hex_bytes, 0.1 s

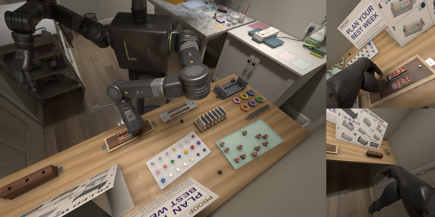R -548 453 494, 0 100 0, -15 0 -99, 96, tips 15 -12 123, 21 106 124, 4 106 125, -13 107 122, -28 104 102. L -146 634 331, -5 99 11, -53 -12 84, 2, tips 15 -35 124, 16 -60 125, 7 -45 63, -10 -43 56, -22 -41 51. Base. Camera 694, 0 81 59, 100 0 0

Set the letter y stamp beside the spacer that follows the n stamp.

8008008008008008000008008008008008008008008008008008008008008008007FF7FD8268027FD7F6FFF800800800800800800800800800800800800800800800800800800
